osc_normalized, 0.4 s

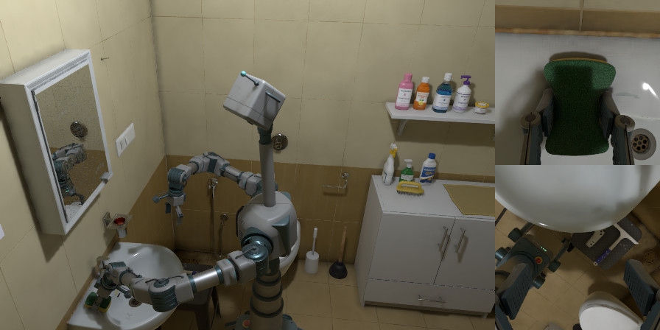R 454 -72 1036, 12 12 -99, 70 -71 0, 96. L 697 257 821, 50 1 -87, 1 -100 -1, 46. Base. Camera -68 1339 2162, 11 -86 -50, -99 -13 1

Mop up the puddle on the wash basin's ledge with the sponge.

[-0.001, -0.004, 0.000, 0.000, 0.000, 0.000, -1.00, -0.088, 0.169, -0.006, 0.000, 0.000, 0.000, 0.08, 0.000, 0.000, 0.000]
